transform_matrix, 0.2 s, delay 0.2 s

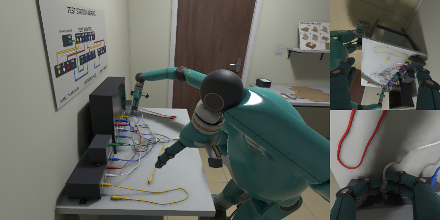R 622 -551 34, 19 9 -98, -10 99 7, 4, tips 0 -12 130, 12 8 130, -12 10 132. L 349 386 299, 12 -41 -90, 96 26 1, 126, tips 0 75 145, 12 -74 147, -12 -74 147. Base. Camera 418 820 613, -1 -92 -38, -100 -1 4
right matrix: -0.977 -0.101 0.187 0.622 -0.086 0.992 0.088 -0.551 -0.195 0.070 -0.978 0.034; gripper: 0.004; thumb: 0.000 -0.012 0.130; index: 0.012 0.008 0.130; middle: -0.012 0.010 0.132
left matrix: -0.234 0.965 0.121 0.349 0.873 0.263 -0.410 0.386 -0.428 0.010 -0.904 0.299; gripper: 0.126; thumb: 0.000 0.075 0.145; index: 0.012 -0.074 0.147; middle: -0.012 -0.074 0.147
base: 0.000 0.000 0.000

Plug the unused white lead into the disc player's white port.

right matrix: -0.975 -0.101 0.195 0.626 -0.085 0.993 0.087 -0.551 -0.203 0.068 -0.977 0.035; gripper: 0.000; thumb: 0.000 0.003 0.119; index: 0.012 -0.003 0.123; middle: -0.012 -0.006 0.122
left matrix: -0.234 0.965 0.120 0.350 0.873 0.263 -0.410 0.386 -0.427 0.008 -0.904 0.298
